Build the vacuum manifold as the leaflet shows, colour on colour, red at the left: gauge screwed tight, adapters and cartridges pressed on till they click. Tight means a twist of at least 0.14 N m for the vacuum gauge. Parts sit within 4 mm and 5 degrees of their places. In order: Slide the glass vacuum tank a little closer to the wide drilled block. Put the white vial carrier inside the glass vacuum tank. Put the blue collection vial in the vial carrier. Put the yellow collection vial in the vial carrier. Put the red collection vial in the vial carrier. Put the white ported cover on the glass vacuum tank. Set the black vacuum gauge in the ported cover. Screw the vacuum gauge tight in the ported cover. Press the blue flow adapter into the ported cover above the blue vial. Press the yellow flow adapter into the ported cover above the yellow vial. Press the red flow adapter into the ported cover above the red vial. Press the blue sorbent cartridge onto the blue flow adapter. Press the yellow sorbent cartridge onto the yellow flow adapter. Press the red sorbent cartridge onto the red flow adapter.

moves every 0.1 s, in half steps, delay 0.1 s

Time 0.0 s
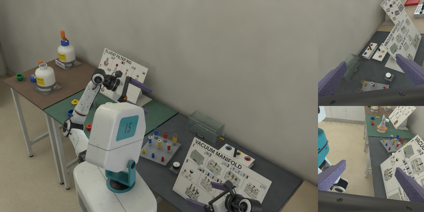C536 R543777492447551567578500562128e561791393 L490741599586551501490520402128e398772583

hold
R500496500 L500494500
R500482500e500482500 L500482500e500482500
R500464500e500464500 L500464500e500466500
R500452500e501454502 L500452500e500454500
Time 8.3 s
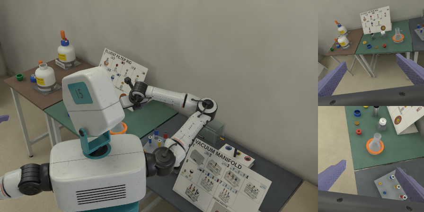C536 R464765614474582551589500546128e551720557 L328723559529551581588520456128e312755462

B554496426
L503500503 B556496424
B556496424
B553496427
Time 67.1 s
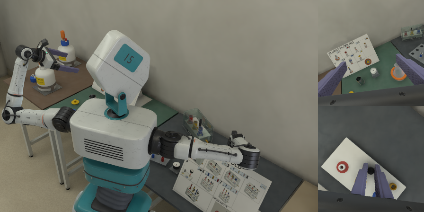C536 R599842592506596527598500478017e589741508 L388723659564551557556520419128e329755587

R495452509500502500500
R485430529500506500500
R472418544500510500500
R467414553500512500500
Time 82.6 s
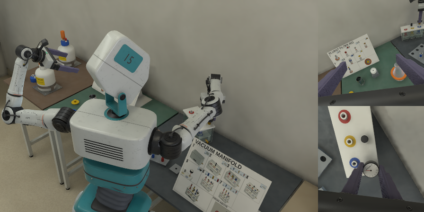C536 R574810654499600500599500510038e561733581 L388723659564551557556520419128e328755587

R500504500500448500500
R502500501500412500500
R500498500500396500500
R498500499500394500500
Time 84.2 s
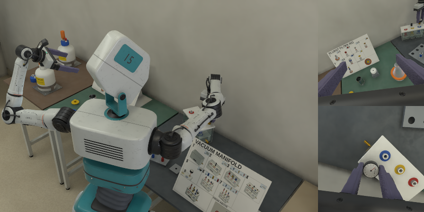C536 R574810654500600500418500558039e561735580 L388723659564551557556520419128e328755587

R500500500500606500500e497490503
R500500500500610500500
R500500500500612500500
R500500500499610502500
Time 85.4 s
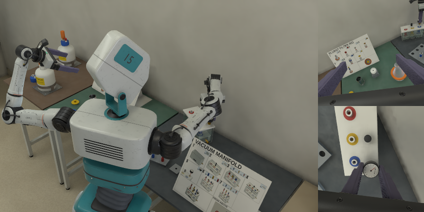C536 R574810654499600500599501515042e561734581 L388723659564551557556520419128e329755587

R501500498500452500500
R498500499500412500500
R500500500500396500500
R500500500500394500500
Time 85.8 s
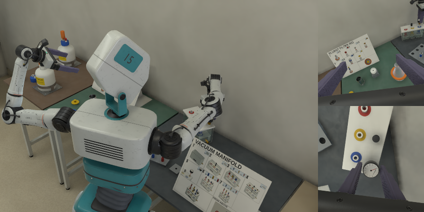C536 R574810654500600500584500554046e561734581 L388723659564551557556520419128e329755587

R500502500500394500500
R500502500500392500500
R500500500500392500500
R501500498500394500500e499496504
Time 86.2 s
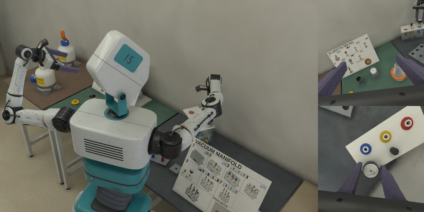C536 R574810654500600500519500598046e561735580 L388723659564551557556520419128e329755587

R500500500499394502500
R500498500500392500500
R498500499500392500500
R500500500500400500484
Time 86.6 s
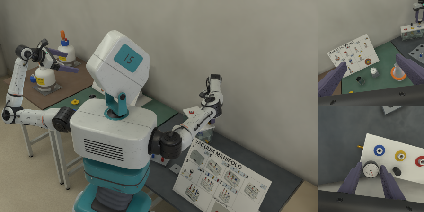C536 R574810654500600500443500582046e561735581 L388724659564551557556520419128e328755587

R500502500500434500500
R500500500500478500500
R500500500500538500500
R500500500500586500500
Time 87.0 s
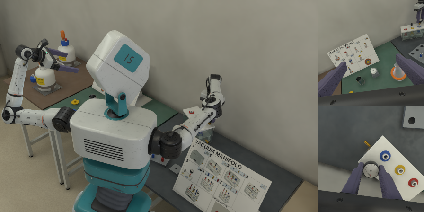C536 R574810654500600500418500557038e561735580 L388723659564551557556520419128e328755587

R500500500500606500500
R500500500500610500490
R500500500500612500500
R500500500500612500500
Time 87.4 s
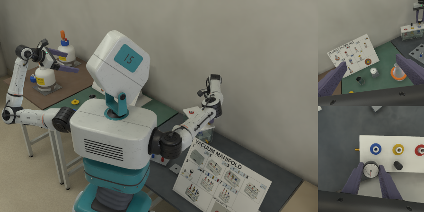C536 R574810654500600500483500599038e561735580 L388723659564551557556520419128e328755587

R500500500500610500500
R500500500500610500500
R501500498500610500500e497490503
R501500498498610499500
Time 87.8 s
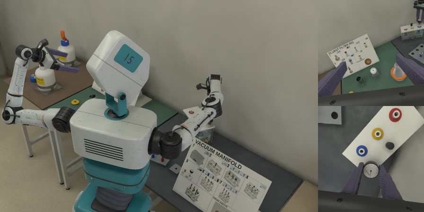C536 R574810654499600500561500579038e561735580 L388723659564551557556520419128e328755587

R500500500498612499500
R500500500500604500500
R500500500500564500500
hold
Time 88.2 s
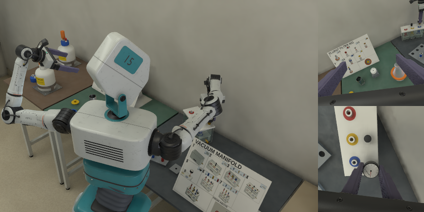C536 R574810654500600500599500514038e561733581 L388723659564551557556520419128e328754587

R500500500500504500500
hold
hold
R500500500500494500514
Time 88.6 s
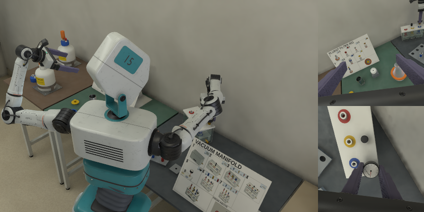C536 R574810654500600500600500510038e561733581 L388723659564551557556520419128e328755587

R500500500500484500508
R500500500500450500500
R500500500500412500500
R500500500500396500500
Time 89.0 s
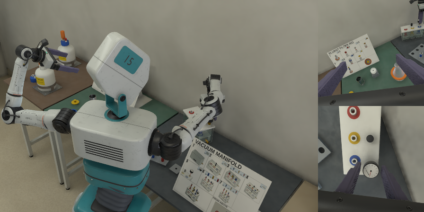C536 R574810654500600500593500536050e561733581 L388723659564551557556520419128e328755587

R500500500499394502500
R500500500499392502500
R497502500500392500500
R500500500500392500500
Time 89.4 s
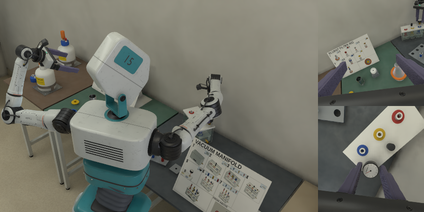C536 R574810654499600499539501592046e560735581 L388724659564551557556520419128e328755587

R500500500502392501500
R500500500502392501500
R501500498500394500500
R500500500500394500500
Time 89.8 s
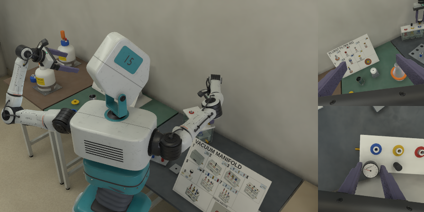C536 R574810654499600500459500591046e561735580 L388723659564551557556520419128e328755587

R500500500500400500484
R501500498500432500500
R500500497500478500500
R498502499500538500500
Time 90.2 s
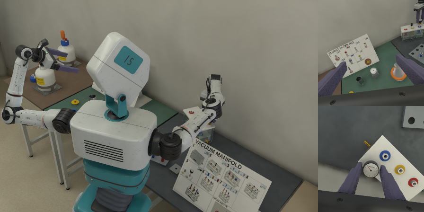C536 R574810654499600500415500553045e562736580 L388723659564551557556520419128e328755587

R500500500500586500500e499490502
R500500500498606499500
R500500500498610499500
R500500500500612500500
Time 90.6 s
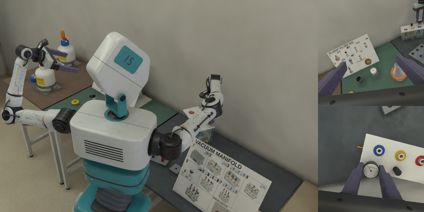C536 R574810654499600500462500592038e561735580 L388723659564551557556520419128e328755587

R500500500498612499500
R501500498498612499500
R498500499500610500500
R498500499499610502500
